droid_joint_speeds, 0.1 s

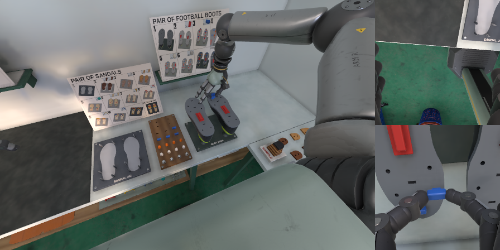R joints 114 45 -124 85 -73 20 38, 589 -349 181, 1 4 -100, 1 100 4, 18, tips 0 -20 144, 23 83 144, 0 16 146, -23 83 144. L joints -15 133 16 109 -71 37 -142, 453 424 333, 0 0 -100, 0 -100 0, 126, tips 0 76 145, 23 -74 147, 0 -74 147, -23 -74 147. Torso joints 760. Base. Head -21 53. Camera 124 -27 660, 56 -22 -80, -36 -93 0

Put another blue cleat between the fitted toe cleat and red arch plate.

[0.02, 0.10, -0.25, -0.08, 0.18, 0.03, -0.18, 0.97, 0.000, 0.000, 0.000, 0.000, 0.000, 0.000, 0.000, 0.000, 0.000, 0.000, 0.000, 0.000, 0.00, 0.00, 0.00, 0.00, 0.00, 0.00, 0.00, 0.00, 0.000, 0.000, 0.000, 0.000, 0.000, 0.000, 0.000, 0.000, 0.000, 0.000, 0.000, 0.000, 0.001, 0.000, 0.000, 0.00, 0.00, 0.00]
